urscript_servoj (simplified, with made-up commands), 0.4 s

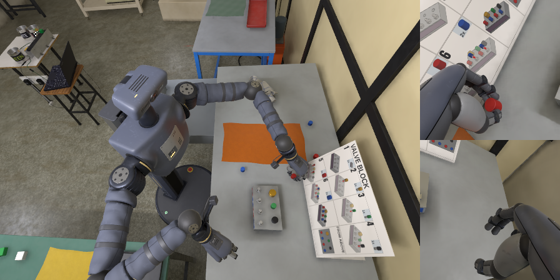R joints 95 69 -87 132 61 -84 73, 470 -259 1040, 0 -1 -100, 99 -16 0, 50, tips 15 14 124, 24 79 125, 7 79 125, -10 40 66, -22 39 60. L joints 75 41 -84 89 54 -56 43, 645 173 903, 0 0 -100, -97 23 0, 15, tips 16 -30 124, 24 -58 126, 7 -61 126, -10 -40 58, -21 -41 53. Torso joints 693. Base. Camera 535 -314 1919, -30 43 -85, 89 44 -10
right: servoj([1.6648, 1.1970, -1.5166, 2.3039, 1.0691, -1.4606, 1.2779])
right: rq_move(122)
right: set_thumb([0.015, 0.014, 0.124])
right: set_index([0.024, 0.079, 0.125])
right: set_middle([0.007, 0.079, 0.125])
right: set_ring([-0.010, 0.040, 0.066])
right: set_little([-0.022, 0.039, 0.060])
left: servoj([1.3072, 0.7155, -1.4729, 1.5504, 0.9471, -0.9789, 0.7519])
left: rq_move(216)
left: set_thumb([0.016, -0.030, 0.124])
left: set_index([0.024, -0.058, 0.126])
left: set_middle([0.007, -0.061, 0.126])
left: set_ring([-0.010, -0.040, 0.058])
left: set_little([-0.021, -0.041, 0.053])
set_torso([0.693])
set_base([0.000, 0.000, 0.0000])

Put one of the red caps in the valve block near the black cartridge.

right: servoj([1.6668, 1.1976, -1.5150, 2.3024, 1.0726, -1.4612, 1.2753])
right: rq_move(123)
right: set_thumb([0.015, 0.015, 0.124])
right: set_index([0.024, 0.080, 0.125])
right: set_little([-0.021, 0.039, 0.060])
left: servoj([1.4117, 0.6723, -1.4543, 1.6497, 0.9893, -1.1245, 0.8230])
left: rq_move(254)
left: set_thumb([0.016, -0.041, 0.121])
left: set_index([0.023, -0.054, 0.124])
left: set_middle([0.006, -0.055, 0.124])
left: set_ring([-0.010, -0.041, 0.056])
left: set_little([-0.021, -0.042, 0.051])
set_torso([0.691])
set_base([0.000, 0.000, -0.0001])
